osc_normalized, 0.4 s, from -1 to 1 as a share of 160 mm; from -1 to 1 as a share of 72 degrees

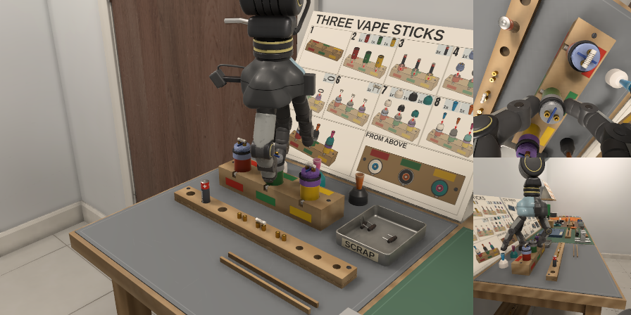R 670 207 75, 1 0 -100, 85 52 0, 28, tips 0 -27 176, 30 106 170, 0 24 178, -30 106 171. Camera 145 -393 448, 54 73 -42, 79 -61 -3

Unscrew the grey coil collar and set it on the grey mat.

[-0.001, 0.000, 0.003, 0.000, 0.001, 0.384, 0.83, 0.000, 0.000, 0.000, 0.000, -0.043, 0.020, 0.000, 0.000, 0.000, 0.000, -0.028, 0.016]
